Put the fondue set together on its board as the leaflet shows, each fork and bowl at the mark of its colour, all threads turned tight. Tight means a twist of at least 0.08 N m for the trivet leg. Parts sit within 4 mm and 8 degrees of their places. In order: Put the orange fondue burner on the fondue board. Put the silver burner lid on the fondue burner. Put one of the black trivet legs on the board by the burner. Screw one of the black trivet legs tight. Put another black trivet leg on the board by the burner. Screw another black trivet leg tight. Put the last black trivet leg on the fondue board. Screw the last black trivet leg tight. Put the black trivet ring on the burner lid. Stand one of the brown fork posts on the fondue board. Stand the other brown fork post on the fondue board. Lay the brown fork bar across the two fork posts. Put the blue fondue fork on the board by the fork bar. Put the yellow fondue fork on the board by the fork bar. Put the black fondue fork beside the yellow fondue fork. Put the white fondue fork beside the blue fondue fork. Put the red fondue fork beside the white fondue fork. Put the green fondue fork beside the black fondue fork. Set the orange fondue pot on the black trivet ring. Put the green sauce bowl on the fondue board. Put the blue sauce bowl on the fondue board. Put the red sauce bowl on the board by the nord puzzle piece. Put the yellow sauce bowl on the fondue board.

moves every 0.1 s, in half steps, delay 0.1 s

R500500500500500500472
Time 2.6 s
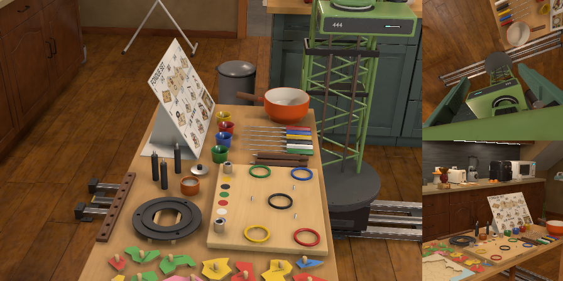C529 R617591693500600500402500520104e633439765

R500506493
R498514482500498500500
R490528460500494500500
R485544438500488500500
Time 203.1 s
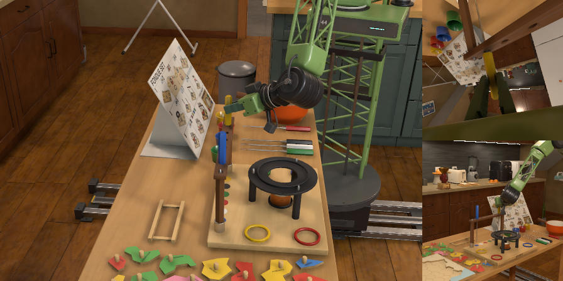C529 R508659581428548550443500418017e579545625

hold
hold
R500500500500500500510
R500500500500500500505
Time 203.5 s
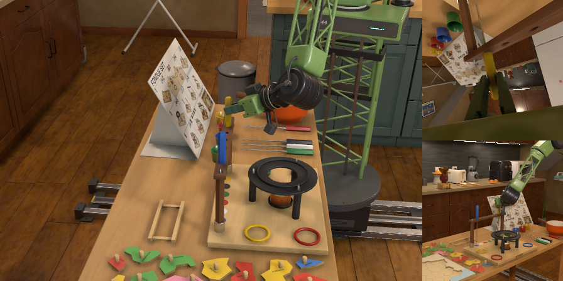C529 R508659581428548550443500418017e579545625

hold
hold
R505496496
R514490490
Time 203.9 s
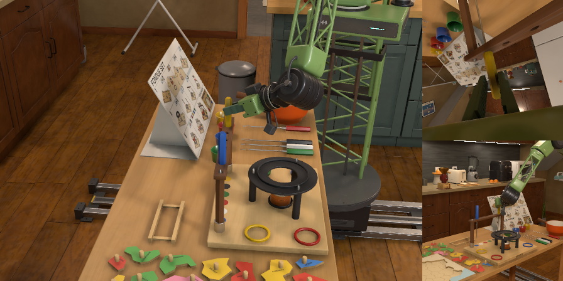C529 R508659581428548550443500418022e579545625

R523486486
R529486485
R533494497507494497500
R539512518513486494500
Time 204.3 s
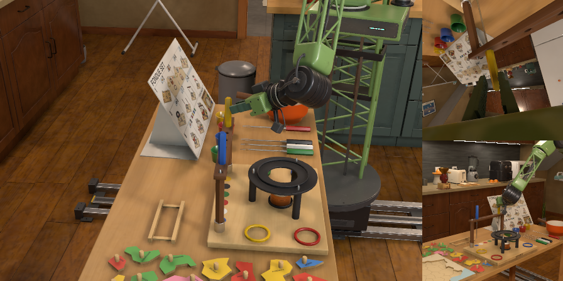C529 R513657579428548550443500418022e582544624

R545528536525474490500
R551538550539460487500
R555542552549452484500
R551540550552448481500
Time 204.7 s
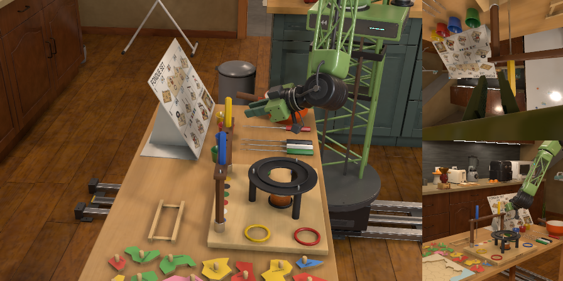C529 R524663587420543542466525409022e589541623

R546538546554448480500
R544536543552448479500
R541536540551446480500
R539536539552446481500
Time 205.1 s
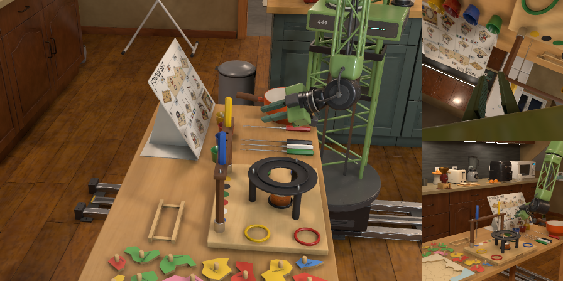C529 R534672597413542525508562422022e597538623

R540536538552448481500
R538536537552448481500
R538536537554446480500
R539538535552446479500
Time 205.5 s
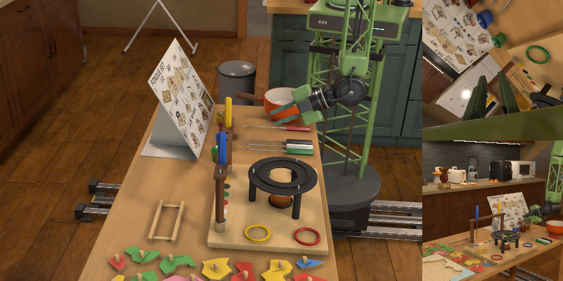C529 R542680605412548506543582462022e602536623

R540538538551448480500
R542538539552448481500
R542538539554446480500
R541538540554448480500
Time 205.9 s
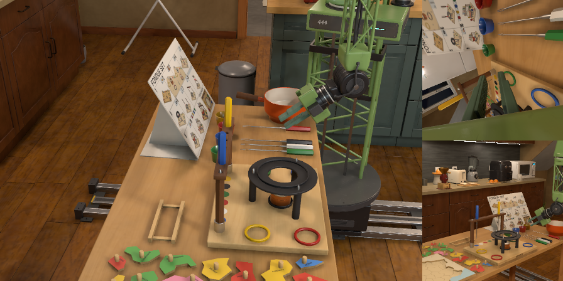C529 R551688613421561494559579517022e603534623

R541540543552448479500
R546542544552446479500
R545540548552446481500
R547542549552448481500
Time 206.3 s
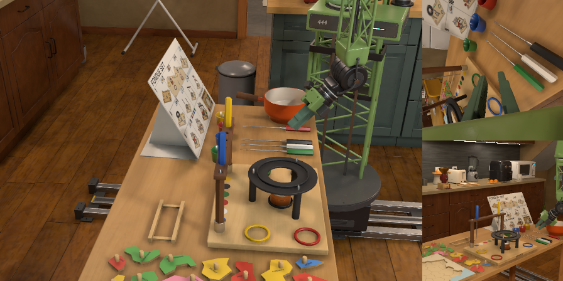C529 R561697623434575491551553568022e602534624

R549546553551448480500
R551548557551450480500
R546548554544456483500
R541544548536464485500
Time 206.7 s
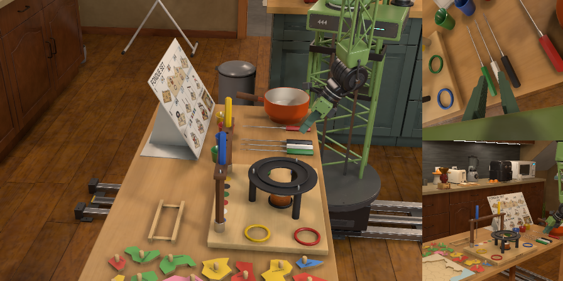C529 R572707635447585499523516596022e602537622

R527538536524476489500
R507530519510490495500
R495520504
R496508500
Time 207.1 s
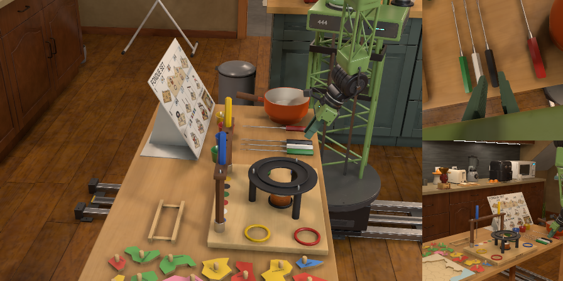C529 R576714641452588504508500600022e603545619

hold
R500500500
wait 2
R496508500
R493516500
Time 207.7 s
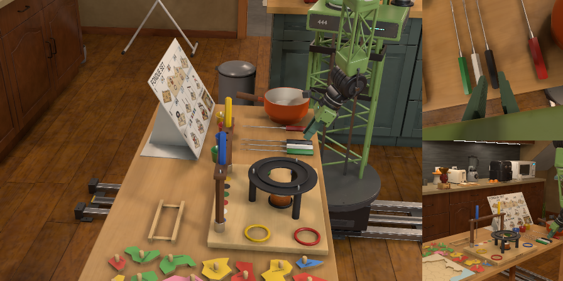C529 R576715641452588504509501600022e602546618

R490522501
R487522501
R487520501
R492516502
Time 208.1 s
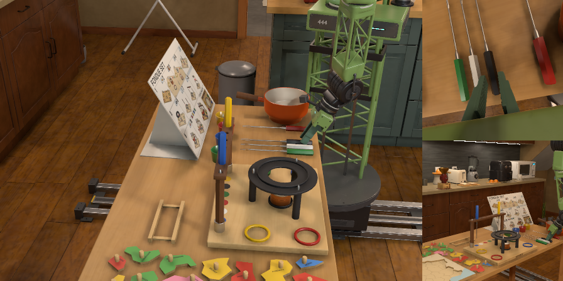C529 R573720641452588504509500600022e599550617

hold
hold
R498500499500500500478
hold
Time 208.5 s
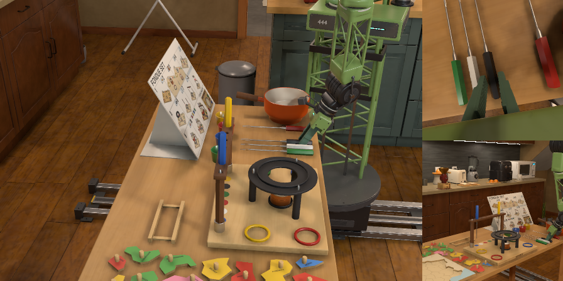C529 R572721641452588504509500600022e598552617

R500500500
hold
hold
hold
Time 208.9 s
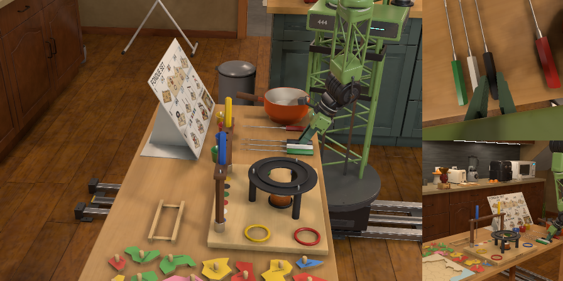C529 R572721641452588504509500600017e598552617

hold
hold
R500488500
R498474499499502502500
R492456497495508504500
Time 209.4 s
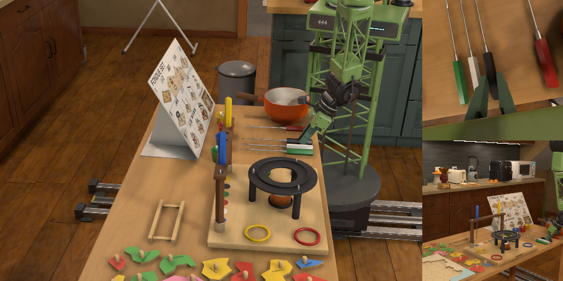C529 R572719641452588504509501600017e598551617

R484440492490514508500
R471420472479524515500
R460408448466534519500
R456402429460540522500
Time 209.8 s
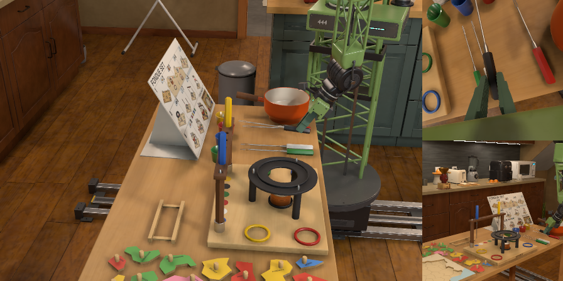C529 R568705637446584500522514596017e599539622

R454398420454542523500
R454398416450544525500
R452398419449546524500
R453400422447548523500
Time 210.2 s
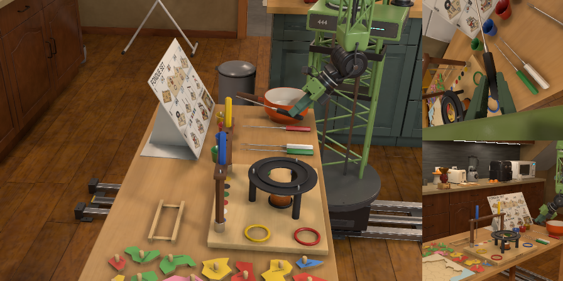C529 R557682619431572493546550573017e602523630

R454402427445548522500
R458406432445548519500
R458408440445548519500
R459412445445548519500
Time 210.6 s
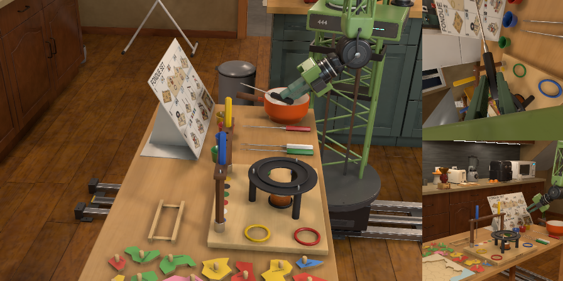C529 R547661604419559494556579526017e604513636

R462418452445548519500
R463422457446548517500
R464424460446550517500
R466430464446550517500
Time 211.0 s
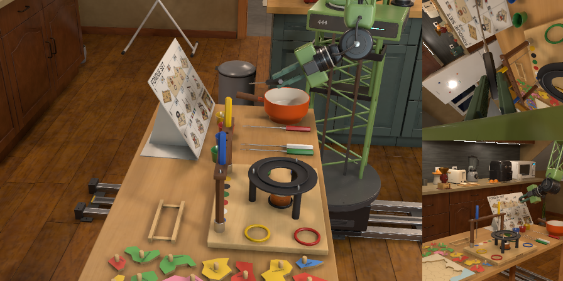C529 R539643594412547504544585471017e604509639

R468436465446550517500
R468440468446550517500
R467446469449550517500
R467452469449550517500
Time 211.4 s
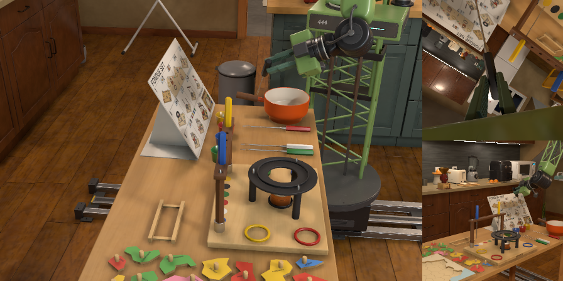C529 R532629587411541521514567427017e602509639

R466456468448550519500
R461462465448550519500
R455468464449552517500
R444476461453550515500
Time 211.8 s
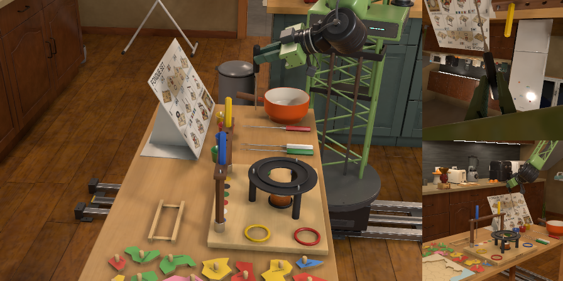C529 R524620579418542539474533409017e597513637

R437480462457544515500
R434490469468532513500
R442496479478522508500
R462504489488510504500
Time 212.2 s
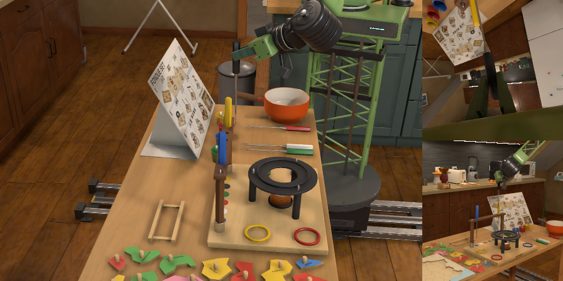C529 R511616572427547550445503416017e587523634

R482512495496502502500
hold
hold
hold
